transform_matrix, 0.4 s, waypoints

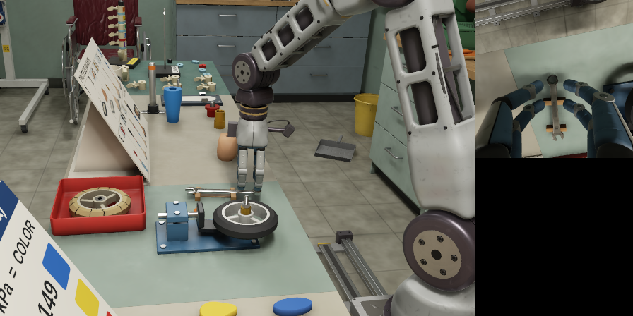R 569 -403 45, 0 0 -100, 17 99 0, 30, tips 18 -23 146, 18 23 147, -18 23 147, -18 -23 147. Camera 805 630 551, -18 -90 -39, -98 18 4
matrix: -0.986 0.167 0.004 0.569 0.167 0.986 -0.003 -0.403 -0.004 -0.002 -1.000 0.045; gripper: 0.030; thumb: 0.018 -0.023 0.146; index: 0.018 0.023 0.147; middle: -0.018 0.023 0.147; ring: -0.018 -0.023 0.147

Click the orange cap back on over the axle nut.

matrix: -0.931 0.354 0.086 0.613 0.348 0.934 -0.075 -0.382 -0.107 -0.040 -0.994 0.099; gripper: 0.034; thumb: 0.018 -0.025 0.146; index: 0.018 0.025 0.147; middle: -0.018 0.025 0.147; ring: -0.018 -0.025 0.147
